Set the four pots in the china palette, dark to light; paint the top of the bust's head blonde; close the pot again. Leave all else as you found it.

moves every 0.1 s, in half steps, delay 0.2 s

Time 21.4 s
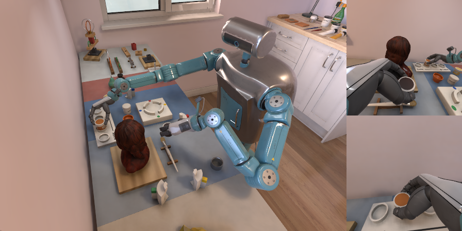C542 R413677436502568427400500497040t515517625i521573625m504572625e499646509 L499657410457567560581500558040t515482624i521427625m504428625e587666356

hold
Rt501513498i499492499m501496499
Rt500504500i500497500m500499500
Rt500499500i500501500m500501500
Rt500499500i500501500m500501500
Rt500499500i500502500m500502500
Rt500498500i500502500m500503500
Rt500495500i500506500m500507500
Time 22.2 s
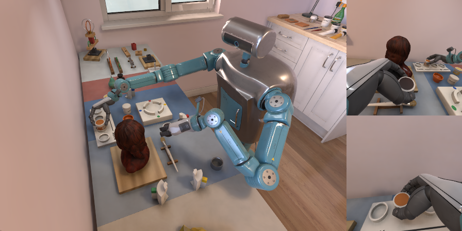C542 R412677436502568427400500497044t516515625i521575626m504573626e499646509 L499657410457567560581500558040t515482624i521427625m504428625e587666356

Rt499494500i500507500m500508500
Rt499497500
hold
hold
Rm500501500
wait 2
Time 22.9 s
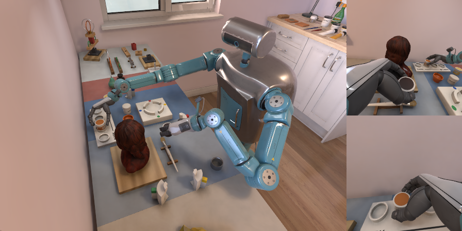C542 R413677436502568427400500497057t515510625i521582626m504583626e499646509 L499657410457567560581500558040t515482624i521427625m504428625e587666356

hold
R500482518
R501466536500502500500t500497500i500504500m500503500
R508464551502510500500
R523470553500520500500m500503500
R539478555500530500500
R552486557498534500500
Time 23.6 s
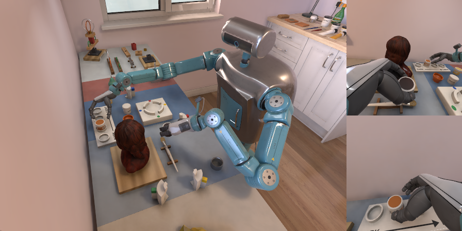C542 R414671444498569428400500502062t515508625i521586626m504585626e497648519 L499657410457567560581500558040t515482624i521427625m504428625e587666356

R556490558498534500500
R558494558498534498500
R560498557498536498500e519518557
R560500557498536500500
R560500557500534500500
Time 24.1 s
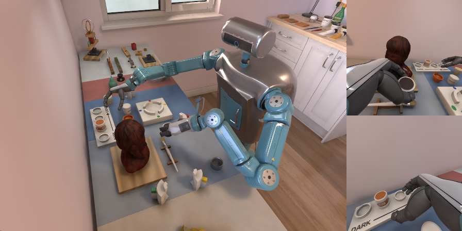C542 R427668460475568431406500534064t515507625i521586626m504586625e501657542 L499657410457567560581500558040t515482624i521427625m504428625e587666356

R558502556500534498500
R556502554500534498500
R555504550500534498500e510508518
R547506544500528498500
R537508531500522500500
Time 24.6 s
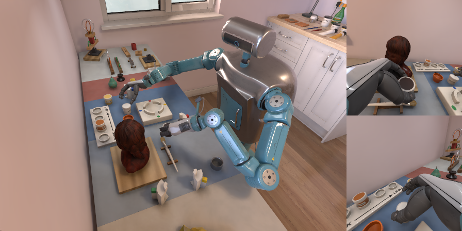C542 R442668477453567442422500563064t515507625i521586626m504586625e506661553 L499657410457567560581500558040t515482624i521427625m504428625e587666356

R520512517500516500500
R507514505500510498500
hold
hold
hold
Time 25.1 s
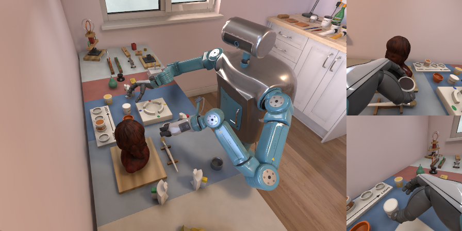C542 R448671483445567450433500574064t515507625i521586626m504586625e507664554 L499657409457567560581500558040t515482624i521427625m504428625e587666356

hold
R500502500
hold
R500500500
hold
R497502496
R487516488
R475532478
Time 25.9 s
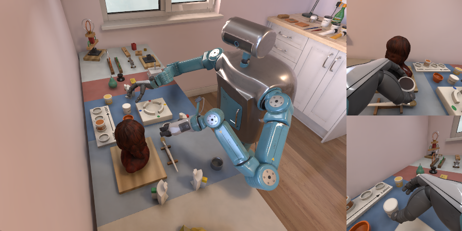C542 R448671483445567450433501574064t515507625i521586626m504586625e507664554 L499657410457567560581500558040t515482624i521427625m504428625e587666356

R471536475
R473532477
R478530480e496504478
R480526482
R488514490
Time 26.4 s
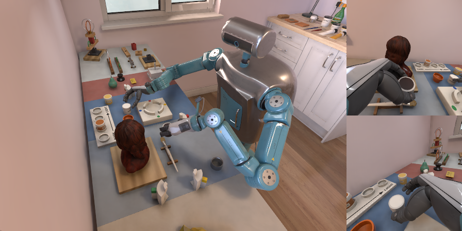C542 R442678478445567450433501574064t515507625i521586626m504586625e507667549 L499657410457567560581500559040t515482624i521427625m504428625e587666356

R497504496
hold
Rt500501500i500498500m500497500 Lt500484497m501505499
R500500500t500504500i500496500m500495500
Ri500496500m500495500
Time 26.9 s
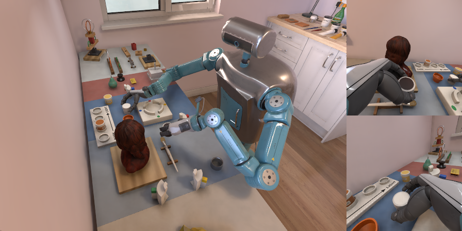C542 R440681475445567450433501574064t515507625i521586626m504586625e506667547 L499657410457567560581500558040t515482624i521427625m504428625e587666356

Ri500495500m500495500
Rt500503500i500495500m500495500
Rt500503500i500495500m500495500
Rt500504500i500495500m500495500
Ri500495500m500494500
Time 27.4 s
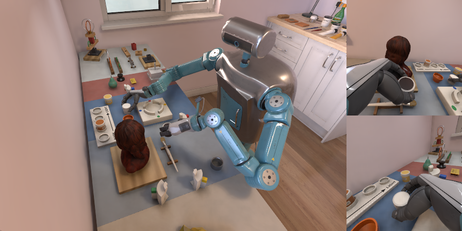C542 R440681475445567450433501574052t515512625i521579626m504578626e506667547 L499657410457567560581500558040t514482624i521427625m505428625e587666356

Rt500504500i500494500m500494500
Rt500505500i500494500m500494500
Rt500500499i500500499m500494500
Rt500506499i500496499m500499499
Rt501513498i499493498m500498498 Lt502484497
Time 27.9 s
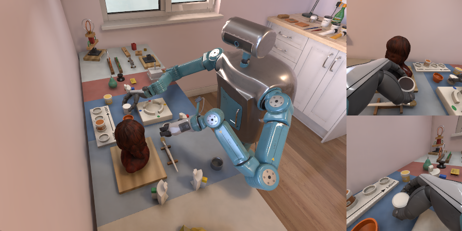C542 R440681475445567450433501574042t515514625i521573626m504571626e506667547 L499657410457567560581500558040t514482624i521427625m505428625e587666356

Rt501519497i499490498m500497498
Rm500495498
Ri500489498m500494498
hold
Rm501494499
